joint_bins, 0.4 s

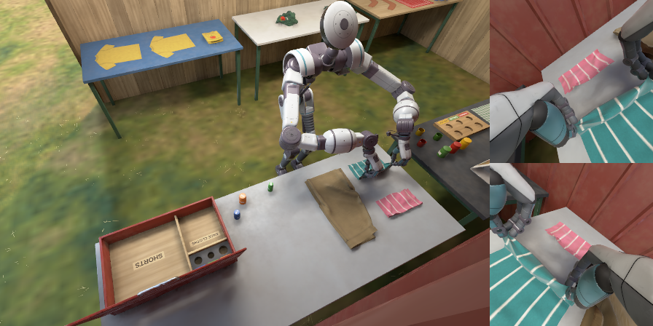R joints 92 33 -80 105 45 -77 64, 716 6 85, -12 0 -99, 98 18 -12, 0, tips 22 52 151, 31 70 154, 6 66 152. L joints 73 50 -55 110 44 -79 48, 717 218 85, -13 1 -99, -99 4 13, 0, tips 22 -51 151, 30 -71 153, 6 -70 152. Torso joints 468. Base. Camera 1280 -1078 1369, -57 25 -78, 39 92 0

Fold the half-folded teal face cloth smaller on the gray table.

125 128 131 128 150 119 125 0 128 128 128 128 128 128 128 128 128 129 128 127 128 147 113 126 0 128 128 128 128 128 128 128 128 128 128 128 128 128
